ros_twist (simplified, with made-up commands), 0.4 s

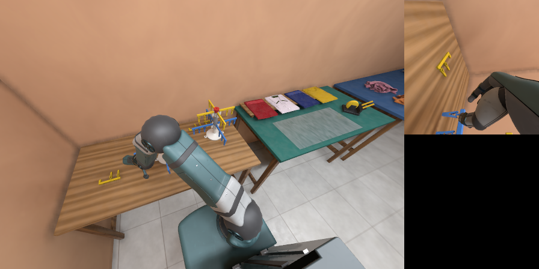R 571 377 171, 62 -6 -78, 29 95 15, 16, tips 15 25 125, 15 68 126, 6 44 74. Base. Head -20 48. Camera 14 145 881, 63 -23 -74, -34 -94 0

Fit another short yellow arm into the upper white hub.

twist: {linear: {x: 0.028, y: 0.163, z: -0.077}, angular: {x: 0.82, y: 0.60, z: -0.51}}
gripper: {position: 0.017}
thumb: {thumb_x: 0.000, thumb_y: 0.000, thumb_z: 0.000}
index: {index_x: 0.000, index_y: 0.000, index_z: 0.000}
middle: {middle_x: 0.000, middle_y: 0.000, middle_z: 0.000}
cmd_vel: {linear: {x: 0.000, y: 0.000}, angular: {z: 0.000}}
head: {pan: 0.00, tilt: 0.00}
